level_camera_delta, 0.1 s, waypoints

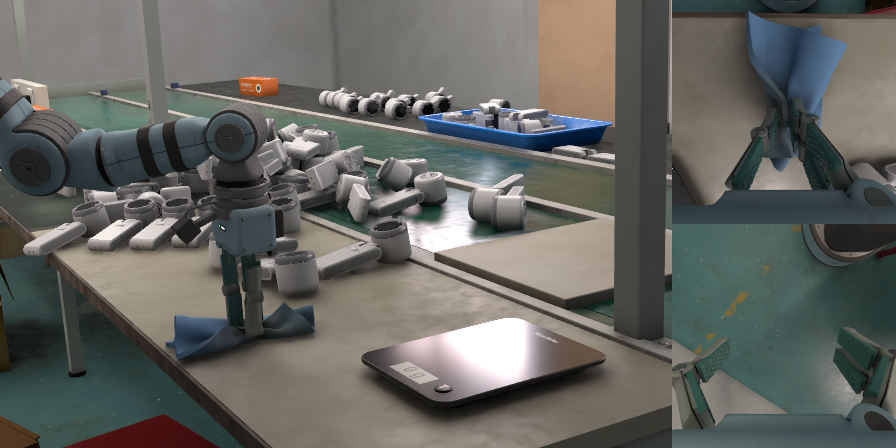R -345 315 507, 0 100 0, 29 0 96, 120. L -128 386 1168, -2 100 6, -46 -6 89, 15. Camera 1163, -1 23 97, 100 6 0

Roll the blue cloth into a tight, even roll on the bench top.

R501499500500500500501 L498502502499500500496
